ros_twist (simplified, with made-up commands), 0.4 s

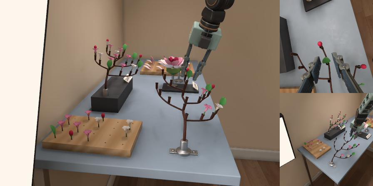R 429 -386 168, 25 -29 -92, -97 -3 -25, 35. Base. Camera 472 582 401, 14 -94 -31, -99 -15 1

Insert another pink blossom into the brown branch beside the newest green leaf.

twist: {linear: {x: -0.008, y: -0.006, z: 0.037}, angular: {x: 0.00, y: 0.00, z: 0.00}}
gripper: {position: 0.035}
cmd_vel: {linear: {x: 0.000, y: 0.000}, angular: {z: 0.000}}
